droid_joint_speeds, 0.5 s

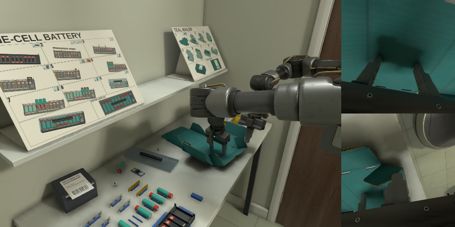R joints 82 17 -102 103 -63 -8 78, 461 -45 72, -1 26 -97, -100 -8 -1, 0. L joints 77 15 -102 80 -58 -7 67, 550 62 18, 6 -24 -97, 100 8 5, 64. Torso joints 772. Base. Camera -9 839 613, 70 -59 -39, -64 -77 0

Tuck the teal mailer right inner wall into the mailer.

[0.03, -0.13, 0.00, -0.54, -0.03, 0.38, -0.32, 1.00, 0.00, 0.00, 0.00, 0.00, 0.00, 0.00, 0.00, 0.42, 0.000, 0.000, 0.000, 0.000]
